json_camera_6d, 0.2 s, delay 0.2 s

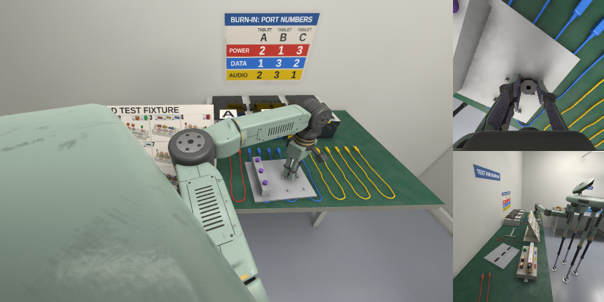R 248 76 678, 0 74 67, 79 -41 46, 29. Base. Head 52 41. Camera 535, 0 -75 -66
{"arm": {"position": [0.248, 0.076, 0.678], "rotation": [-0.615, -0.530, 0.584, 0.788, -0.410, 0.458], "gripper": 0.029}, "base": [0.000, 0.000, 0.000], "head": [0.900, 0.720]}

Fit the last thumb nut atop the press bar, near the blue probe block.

{"arm": {"position": [0.248, 0.069, 0.670], "rotation": [-0.622, -0.526, 0.580, 0.783, -0.415, 0.463], "gripper": 0.001}, "base": [0.000, 0.000, 0.000], "head": [0.899, 0.720]}
